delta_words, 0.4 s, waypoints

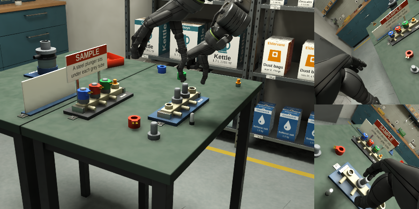R 110 323 1006, 0 100 0, -93 -1 38, 45, tips 12 11 104, 20 68 105, 6 68 105, -9 34 55, -18 32 50. L 12 185 733, 0 100 0, 95 0 -31, 81, tips 13 10 103, 18 -89 104, 3 -90 105, -11 -90 102, -24 -88 86. Base. Camera 447, 1 37 93, 100 -2 0

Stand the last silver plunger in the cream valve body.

R left 4 down 3 away 4 tipaway 0 open 1t500500500i500500500m500500500r500500499l500500500 L left 4 down 2 away 4 tipaway 0 B486511497
